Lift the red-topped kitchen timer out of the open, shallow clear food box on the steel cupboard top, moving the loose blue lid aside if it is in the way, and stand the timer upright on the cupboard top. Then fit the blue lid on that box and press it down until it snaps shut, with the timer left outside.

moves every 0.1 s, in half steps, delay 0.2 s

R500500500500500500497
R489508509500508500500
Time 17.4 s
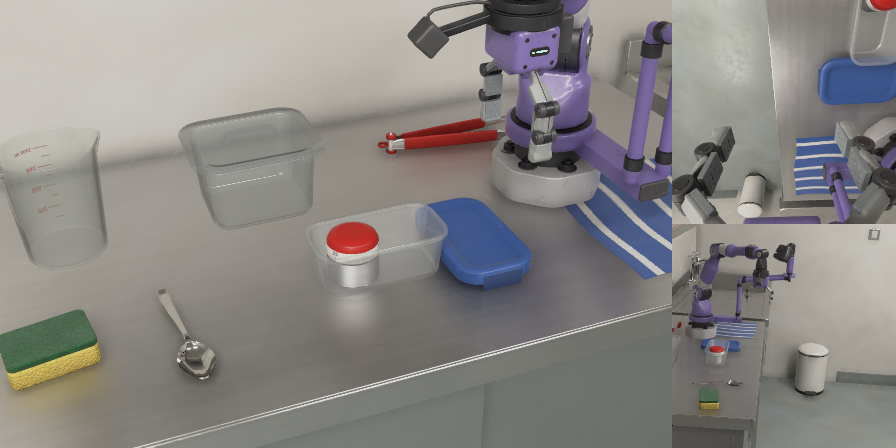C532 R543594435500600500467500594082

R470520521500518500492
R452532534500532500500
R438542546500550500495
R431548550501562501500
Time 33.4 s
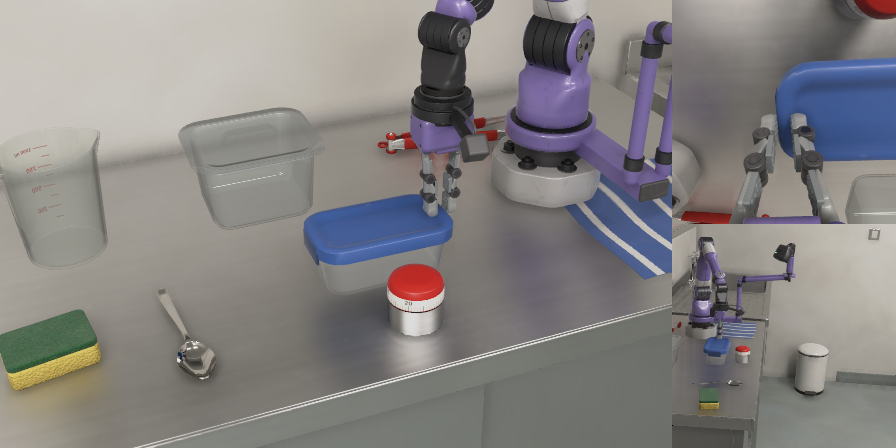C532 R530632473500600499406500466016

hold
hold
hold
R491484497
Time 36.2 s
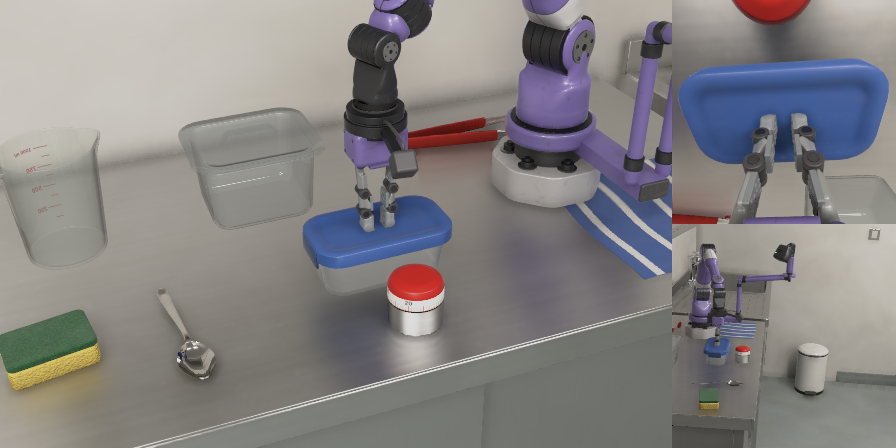C532 R511633466500600500406500466012

R506458503501500499540
R510432507500500500538
R517424514500500500540
R525428520500500500530
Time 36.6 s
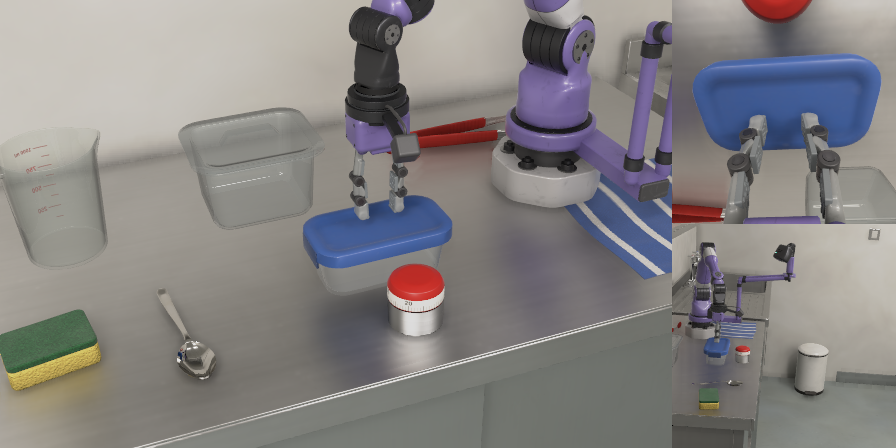C532 R512626466500600500406500466041

R529434525
R525448523
R518466516
R509484508
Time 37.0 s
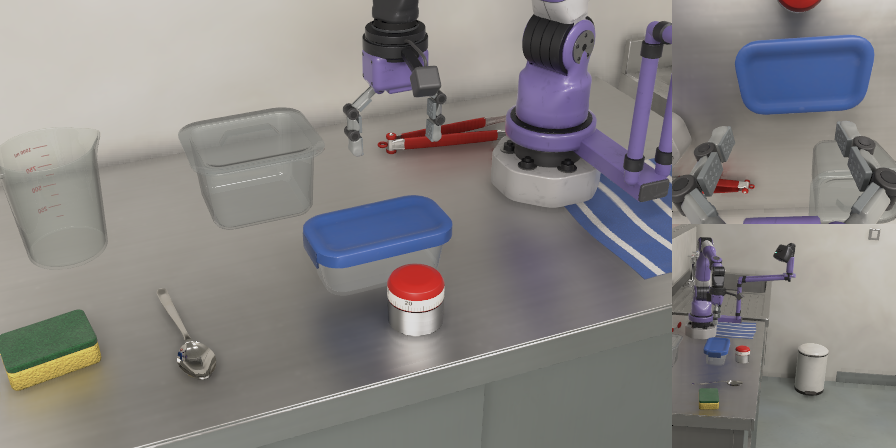C532 R518610472499600500406499466082

hold
hold
hold
hold
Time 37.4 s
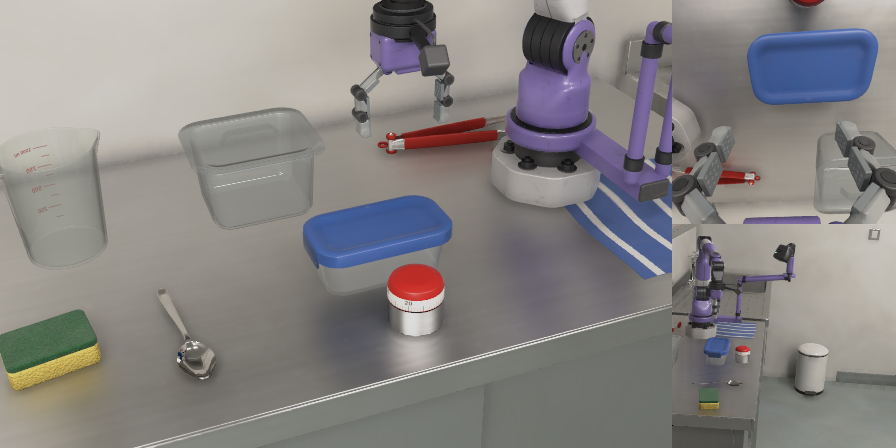C532 R519608473500600500406500466082

hold
hold
hold
hold
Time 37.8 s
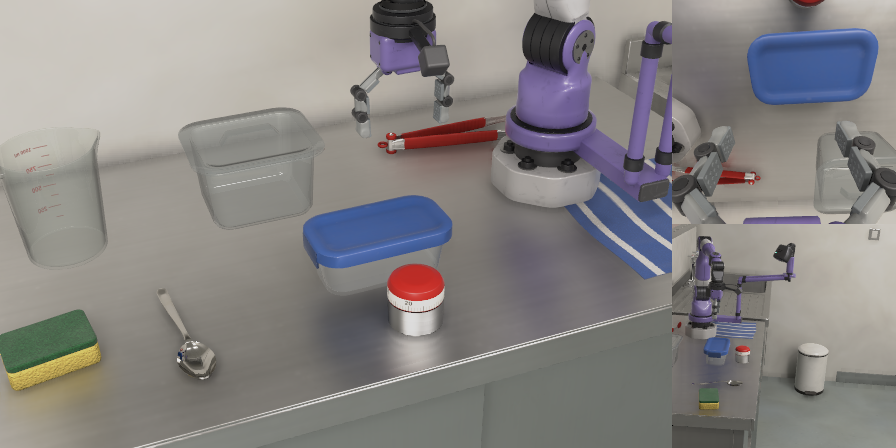C532 R519608473500600500406500466082

hold
hold
hold
hold
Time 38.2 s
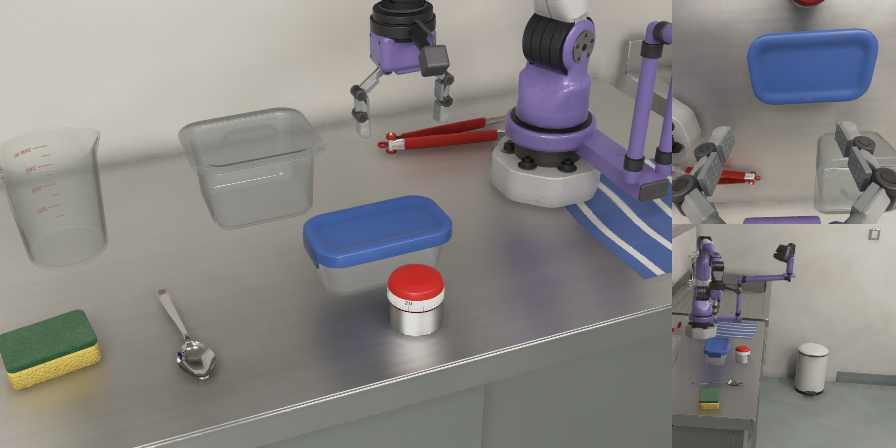C532 R519608473500600500406500466082

hold
hold
hold
hold
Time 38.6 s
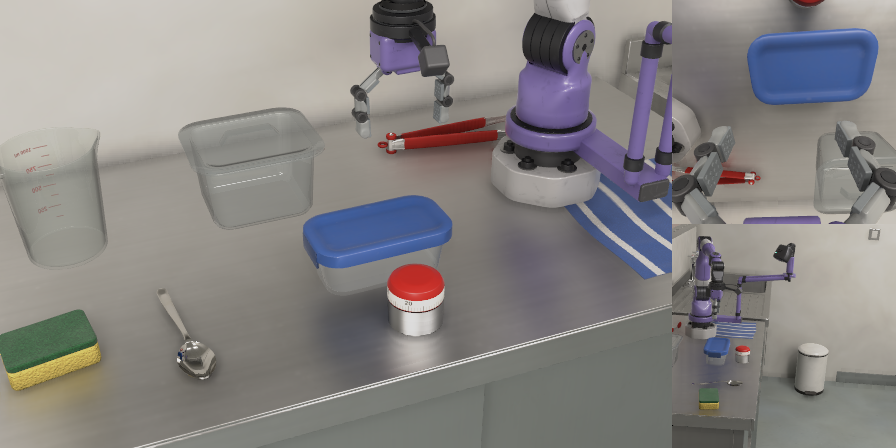C532 R519608473500600500406500466082

done
